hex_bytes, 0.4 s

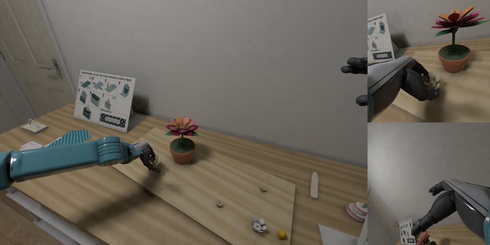R 299 93 275, -88 3 47, 45 -23 86, 96, tips 15 -12 123, 21 106 124, 4 106 125. L -115 478 451, 45 89 6, 13 0 -99, 24, tips 15 -19 124, 15 -72 125, 6 -43 72. Base. Camera 550, 0 54 84, 100 0 0

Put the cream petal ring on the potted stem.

8008008008008008000008008008008008008008008008007EC81B7C1800800800C217F3818802800800800800800800800800800
